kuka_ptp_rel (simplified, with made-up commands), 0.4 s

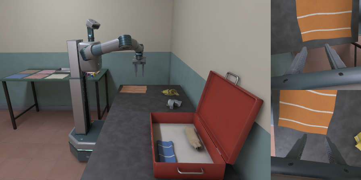R joints 109 29 -112 112 -78 72 -12, 547 -105 178, 0 1 -100, 100 0 0, 56. L joints 92 32 -88 112 -88 91 -10, 546 106 178, 0 -1 -100, -100 0 0, 57. Torso joints 677. Base. Camera 609 -1922 625, -5 95 -31, 100 5 -1

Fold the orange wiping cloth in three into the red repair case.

R: PTP_REL {A1 -3.73, A2 0.14, A3 -2.13, A4 1.37, A5 -5.02, A6 -2.86, A7 3.00}
L: PTP_REL {A1 -3.82, A2 -0.42, A3 -2.07, A4 0.40, A5 -4.50, A6 -2.52, A7 -0.03}
